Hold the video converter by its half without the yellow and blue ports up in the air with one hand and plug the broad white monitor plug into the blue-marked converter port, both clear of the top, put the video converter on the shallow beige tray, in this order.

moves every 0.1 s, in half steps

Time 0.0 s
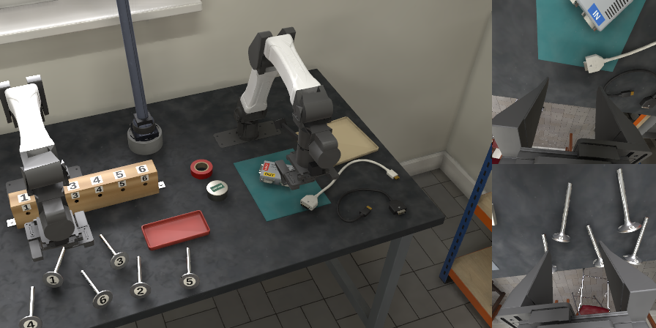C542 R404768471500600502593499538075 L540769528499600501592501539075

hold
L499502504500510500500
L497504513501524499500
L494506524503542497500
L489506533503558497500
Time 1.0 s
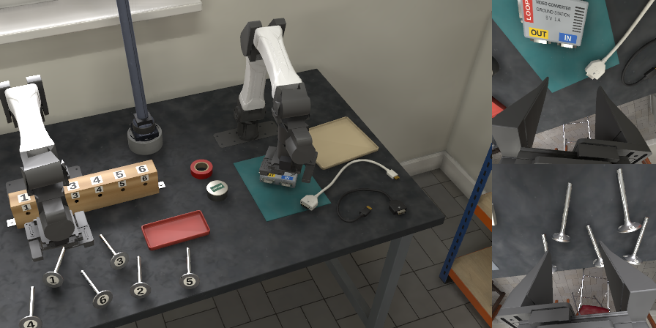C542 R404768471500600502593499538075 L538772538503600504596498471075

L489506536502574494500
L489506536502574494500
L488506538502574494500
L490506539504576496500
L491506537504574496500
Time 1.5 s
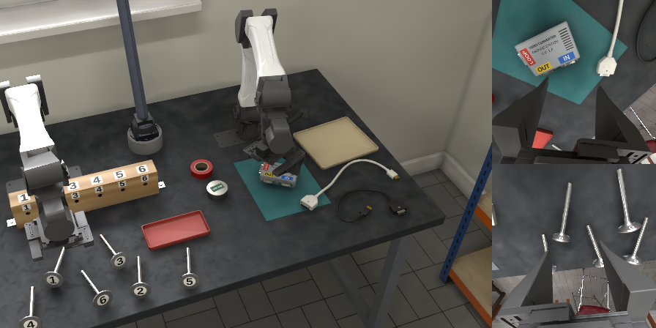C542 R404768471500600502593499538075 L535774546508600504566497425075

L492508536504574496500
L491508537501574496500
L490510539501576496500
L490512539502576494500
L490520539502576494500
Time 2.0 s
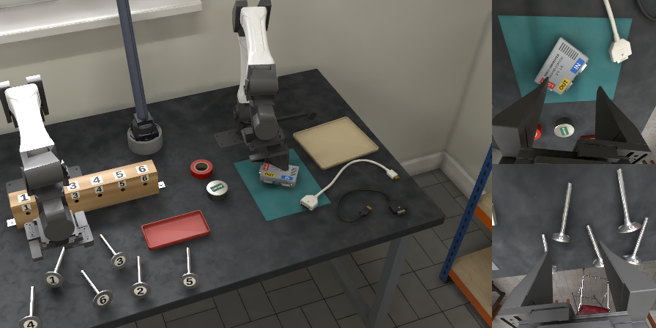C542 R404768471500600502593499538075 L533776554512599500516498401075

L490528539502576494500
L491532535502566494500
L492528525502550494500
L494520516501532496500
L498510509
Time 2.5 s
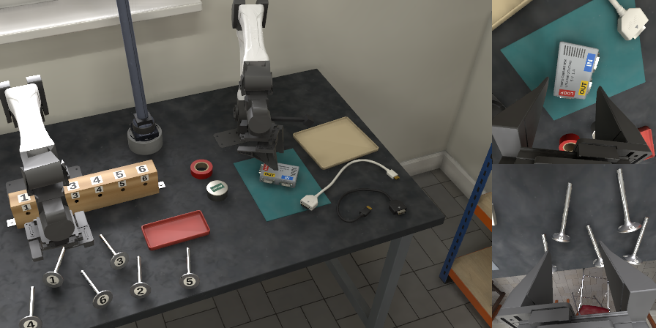C542 R404768471500600502593499538075 L531782559514599496478499403075

hold
hold
L504524501506498500500
L507542501510496501500
L507552501511494502500
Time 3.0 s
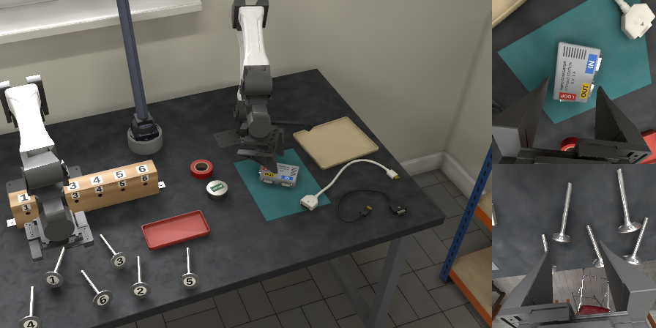C542 R404768471500600502593499538075 L532784559514599498478501403075

L507548504510494504500
L506540505
L503534505
L500524506
L499516504
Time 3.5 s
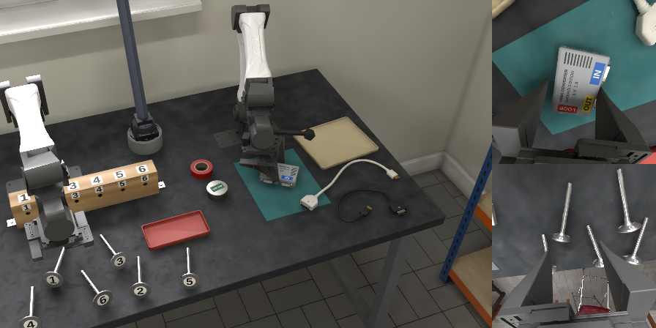C542 R404768471500600502593499538075 L533792559513599502480504402075

hold
hold
L499508504504500501460
L499508504504500501460
L498508506503500503460
L498508506503498503490
L498506506503500503490
L498506506503500503490
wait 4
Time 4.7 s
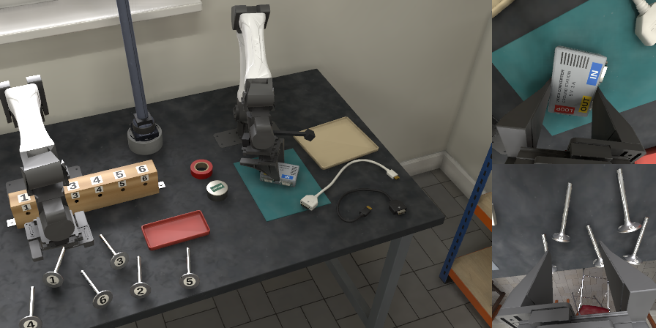C542 R404768471500600502593499538075 L533792559513599502480504402064

R518498510501500493480 L498490506
R535494523502502483500 L496470504503496503500
R558490540501504472500 L493448493504480504500
R574484555501504463500 L490432472500462506500
R585480561500502460500 L486438456498446506500
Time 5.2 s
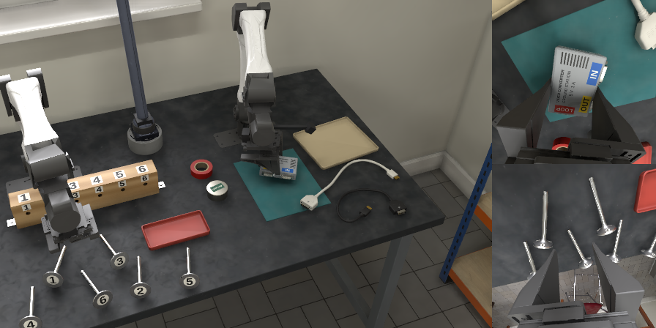C542 R412768476513599503592486536055 L532786560510599507490508401064

R586480560500502457500 L481454452499438507500
R586480560502504459500 L479468452501434508500
R586480557502504459500 L479474452502432510500
R587478561502504459500 L477474450501432508500
R589478565502504459500 L477474450501432508500
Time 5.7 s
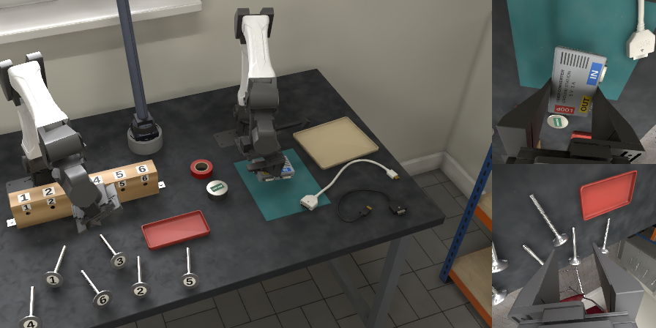C542 R432764489545589504584457534055 L527778550498599510541510409064

R589476568503504457500 L477474450502430510500
R589476565503504457500 L477474450503430508500
R589486565503502457500 L479474452503430508500
R589496565502502459500 L480474453503430508500
R586502566502502459500 L482478454504430511500
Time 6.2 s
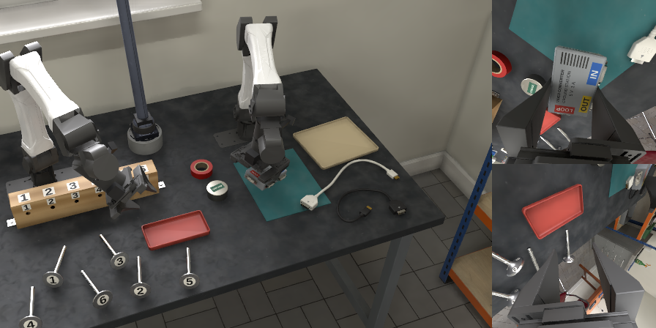C542 R450762501567574504569435531055 L522774541487599509576516437064

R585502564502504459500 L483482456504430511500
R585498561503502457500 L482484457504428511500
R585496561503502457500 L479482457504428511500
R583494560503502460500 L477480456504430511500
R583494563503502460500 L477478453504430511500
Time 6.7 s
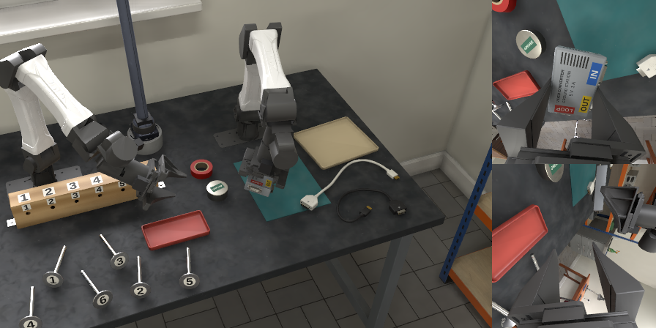C542 R468762513586551502548417528055 L518771532477597502596523483064

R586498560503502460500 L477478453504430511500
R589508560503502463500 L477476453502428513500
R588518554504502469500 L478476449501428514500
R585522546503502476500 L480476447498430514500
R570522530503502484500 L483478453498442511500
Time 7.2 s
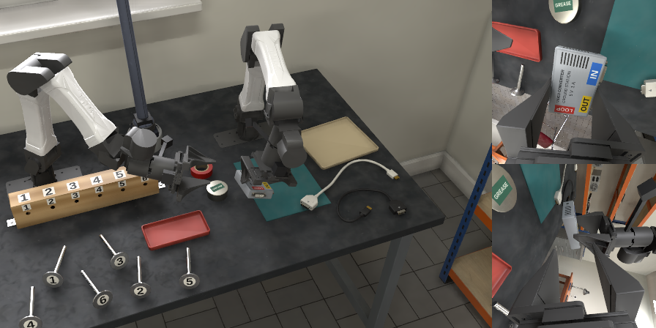C542 R487761524597525501524407527055 L513767523471595491589530533064

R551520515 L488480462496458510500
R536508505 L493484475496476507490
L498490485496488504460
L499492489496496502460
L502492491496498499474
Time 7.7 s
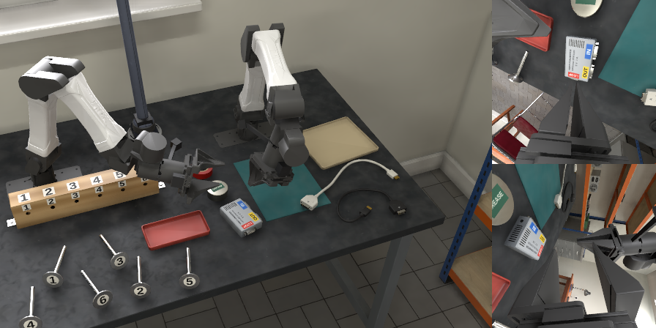C542 R493765526597524501523406526055 L511766519470594486581533549000

L502492491
hold
R500500500500500500500 L500500500500500500500
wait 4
R477494501 L492520501509496490540
R452488500 L483542498519492479540
R428484503 L473572497529488467540
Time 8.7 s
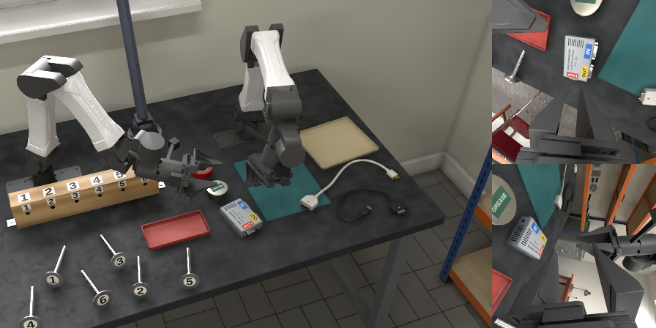C542 R491764525597524501523406526055 L511766519473595487581530550020

R420482496 L464594498536486460540
R429484496 L470594500533486465526
R442490496 L479578503525490474500
R462496501 L489550504
L493528502507498493500
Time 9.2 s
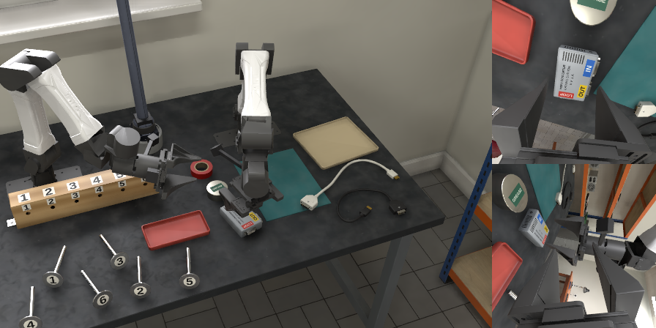C542 R477761525597523501522406526055 L505782518496600505580500560075

hold
hold
L503528500
L507544495503498497500
L508552497
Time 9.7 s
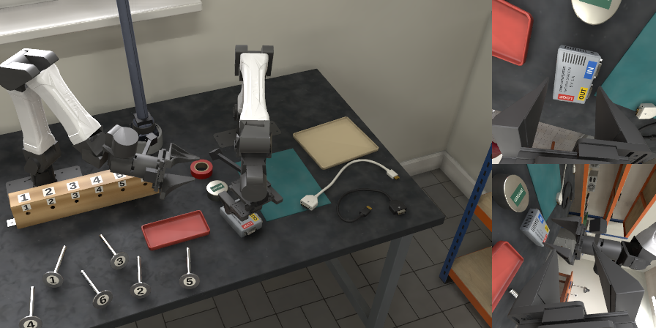C542 R477761525597523501522406526055 L505785518498600505580499560075

L507548498503498497500
L507540501
L507534501503498497500
L506526502
hold
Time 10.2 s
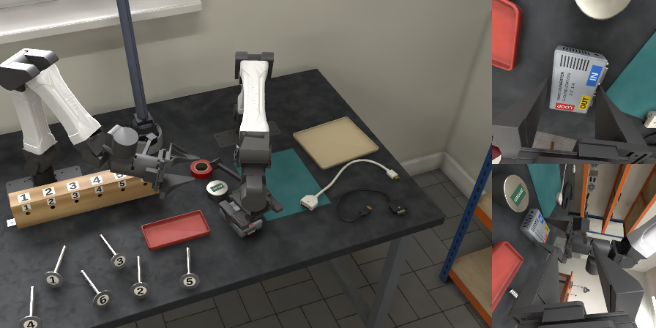C542 R477761525597523501522406526055 L506791517499600505580498561075

hold
hold
L503512505504498498460
L503512505504498498460
L504512504503498500460
L504512504503498500490
L503512505504498498490
L503512505504498498490
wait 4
R504506501 L503496505
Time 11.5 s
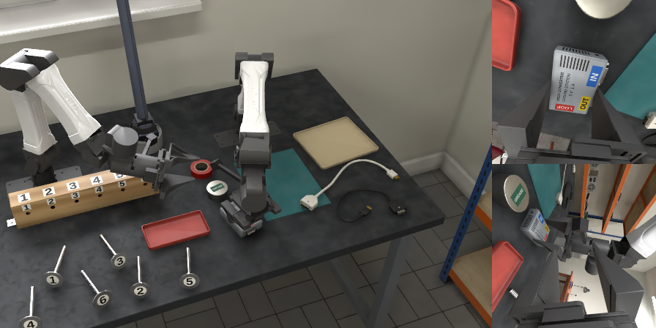C542 R477761525597523501522406526055 L506792517499600505579498561064

R520508502 L504474504500500500500
R541512502 L510438504489502506500
R561510501499500499500 L515400498472504513500
R574506501 L524370497453508523500
R574504501 L527368505442512529500
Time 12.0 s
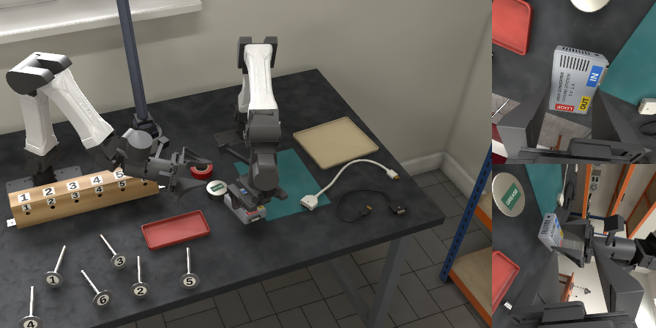C542 R485763525597524501523406526055 L508781517492600495580509559064

R564502500500500494500 L524396516451512526500
R548500500 L517430517466510521500
R530498500 L508462509481506512500
hold
L500484500
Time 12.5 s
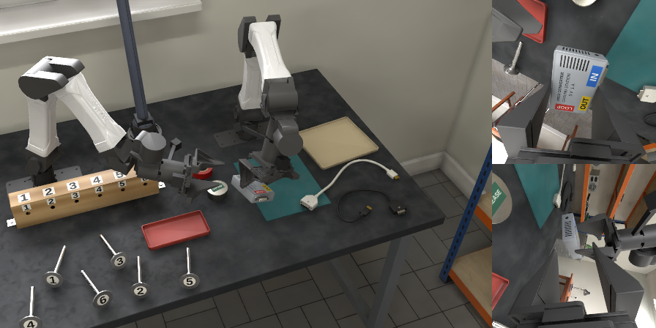C542 R493764525597523501522406526055 L512768520479595475581531550064

L499484499
R514498499
R539510495
R565522490
R573524490
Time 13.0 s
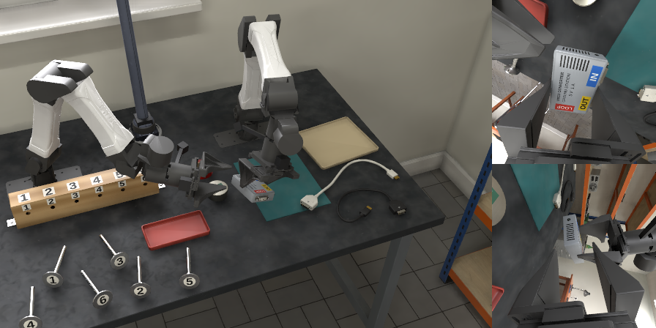C542 R499767524597523501522406526055 L512767520479594475581531550064

R565520493501502499500
R549510498
R537506501
R526502501
hold
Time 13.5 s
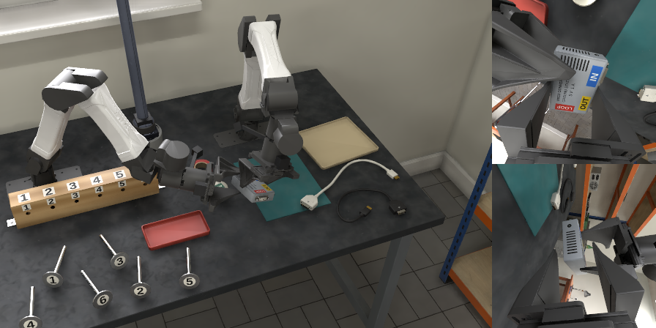C542 R506769524597523500522406526055 L512767520479594475581531550064

hold
R506502502500500500460
R506504502500500500460
R507504501500500500460
R507502501501500499469
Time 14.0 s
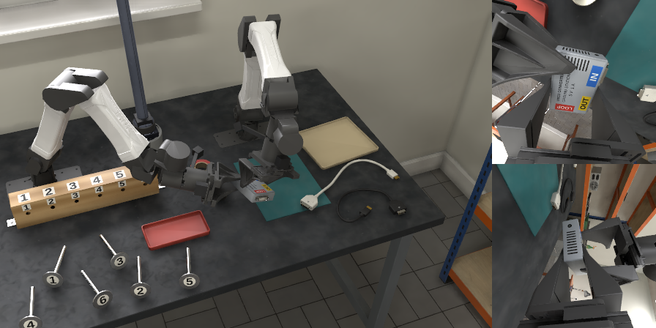C542 R507769524597523501522406526025 L513767520479594475581531550064

R506500502501500499500
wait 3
L497486497493502502511
hold
hold
L497488497493500502500
R507490501500500494500 L501482501496500502500
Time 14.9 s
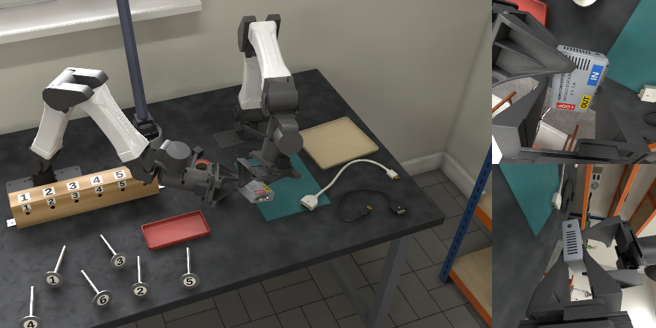C542 R506769524597523501522406525025 L512767520479594474581532549075

R507474498498500490500 L509476508500502500500
R505466497498500487500 L524470516498514496500
L548468518491536489500
L566476521485556484500
L578488526482570481500
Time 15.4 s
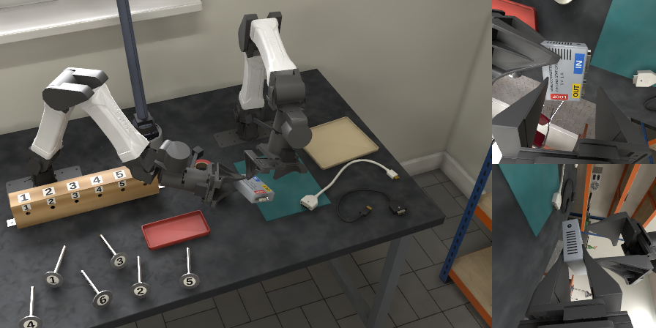C542 R506769523597523500522406525025 L519764523479595476589528534075

L581506529481576483485
L582524528481576483500
R506466500 L583548530481576483500
L583570533482576481500
L583580533482578481500
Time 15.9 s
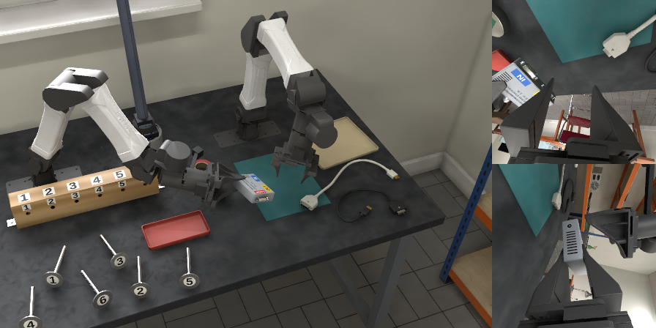C542 R506769523597523500522406525025 L537771529478594475596516478060

L583580530481578483500
L571570525482568484500
L555560519488552489500
L533546514494534495500
L516530509
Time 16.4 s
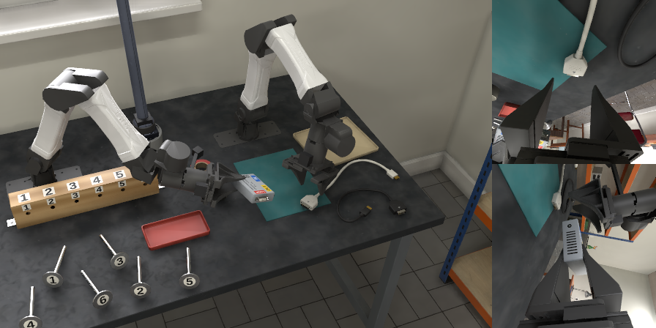C542 R506769523597523500522406525025 L551784533478594474577501436060

hold
hold
hold
L494528500502498504500
L491546498502496507500
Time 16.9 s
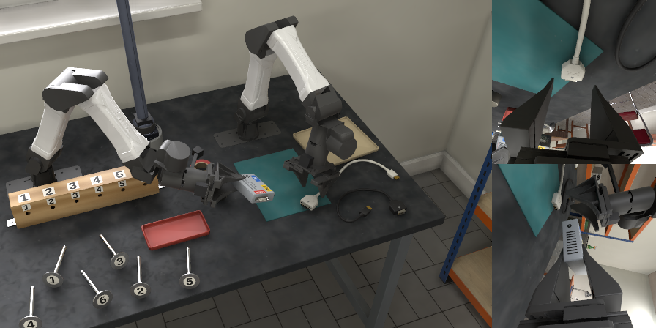C542 R506769523597523500522406525025 L552786534477594475576501435060

L489554498505496507500
L489550498505496507500
L490542499
L489536501
L489526501
